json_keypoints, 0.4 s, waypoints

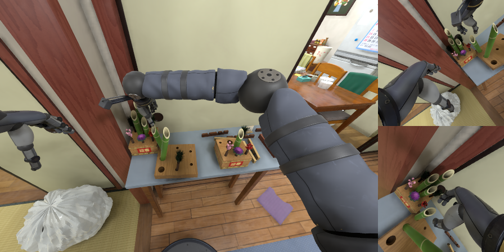R 578 157 252, 3 -17 -98, 92 39 -4, 44, tips 15 17 124, 24 76 125, 6 76 125, -10 40 66, -21 39 59. L 377 361 331, 0 0 -100, -100 0 0, 96, tips 15 12 123, 21 -106 124, 4 -106 125, -13 -107 122, -28 -104 102. Camera 144 14 601, 74 -5 -67, -5 -100 1
{"right": {"points": [574.8, 177.8, 369.7, 549.1, 144.9, 252.8, 607.7, 169.4, 250.3], "thumb": [14.5, 17.3, 124.4], "index": [24.2, 75.7, 125.3], "middle": [6.5, 76.1, 125.1], "ring": [-10.1, 40.0, 66.1], "little": [-21.1, 38.7, 59.3]}, "left": {"points": [377.4, 360.9, 450.9, 319.2, 361.0, 331.0, 435.2, 361.0, 330.8], "thumb": [15.1, 12.0, 123.1], "index": [21.1, -105.7, 124.2], "middle": [4.0, -106.2, 125.3], "ring": [-12.5, -106.9, 121.5], "little": [-28.1, -104.4, 102.2]}}

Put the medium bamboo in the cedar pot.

{"right": {"points": [574.4, 181.3, 351.9, 549.4, 148.4, 234.9, 608.2, 172.7, 232.8], "thumb": [14.6, 17.3, 124.4], "index": [24.2, 75.6, 125.3], "ring": [-10.2, 40.2, 65.6], "little": [-20.8, 38.7, 59.2]}, "left": {"points": [376.5, 359.2, 451.5, 318.3, 359.4, 331.6, 434.3, 359.4, 331.4]}}
